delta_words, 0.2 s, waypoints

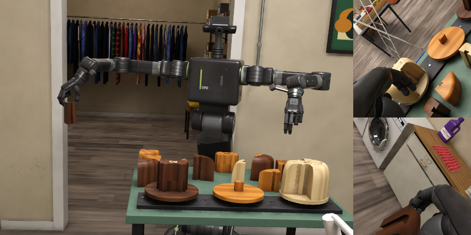R -524 349 1951, -1 100 2, -84 0 -55, 43, tips 16 17 125, 25 75 125, 7 75 125, -10 43 56, -22 42 51. L 506 362 1663, 1 100 -1, 29 0 96, 61, tips 16 -9 124, 24 -85 126, 6 -85 125, -10 -40 66, -22 -39 60. Base. Camera 623, 1 20 98, 100 -5 0

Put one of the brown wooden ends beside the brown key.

R right 0 close 14t505545484i497478494m498478492r500499500l500500500 L right 0 tipaway 0 close 1t500500500i500500500m501500500r500500500l500500500 B500496518
